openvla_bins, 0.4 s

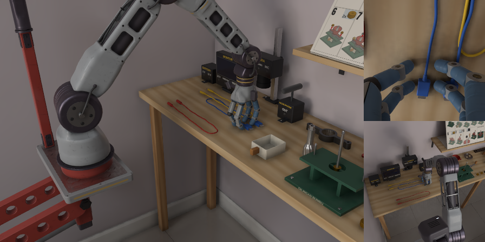R 221 5 1395, 3 89 45, 79 -30 53, 30, tips 18 -23 146, 18 23 146, -18 23 146, -18 -24 146. Base. Camera 655, -3 -89 -45

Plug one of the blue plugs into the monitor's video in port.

128 128 128 128 128 128 49 128 131 128 128 125 128 128 125 128 128 131 128 128 128 128
